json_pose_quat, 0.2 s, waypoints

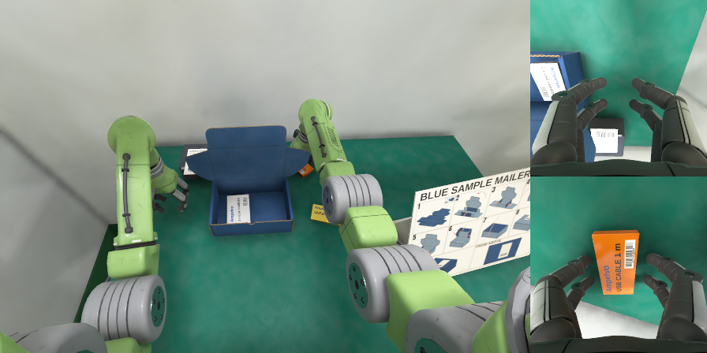R 692 -160 20, 11 7 -99, -56 83 0, 78, tips 18 -47 147, 18 47 146, -18 47 147, -18 -47 147. L 471 238 133, 0 0 -100, 0 100 0, 34, tips 19 25 147, 18 -25 147, -18 -25 147, -18 25 147. Base. Camera 108 -4 722, 60 -3 -80, -5 -100 0
{"right": {"position": [0.692, -0.160, 0.020], "rotation": [0.065, -0.289, 0.955, 0.018], "gripper": 0.078, "thumb": [0.018, -0.047, 0.147], "index": [0.018, 0.047, 0.146], "middle": [-0.018, 0.047, 0.147], "ring": [-0.018, -0.047, 0.147]}, "left": {"position": [0.471, 0.238, 0.133], "rotation": [0.001, -0.001, -1.000, -0.002], "gripper": 0.034, "thumb": [0.019, 0.025, 0.147], "index": [0.018, -0.025, 0.147], "middle": [-0.018, -0.025, 0.147], "ring": [-0.018, 0.025, 0.147]}, "base": [0.000, 0.000, 0.000]}

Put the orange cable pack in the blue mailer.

{"right": {"gripper": 0.051, "thumb": [0.018, -0.033, 0.147], "index": [0.018, 0.032, 0.146], "middle": [-0.018, 0.033, 0.147], "ring": [-0.018, -0.033, 0.147]}, "left": {"position": [0.472, 0.238, 0.133]}}
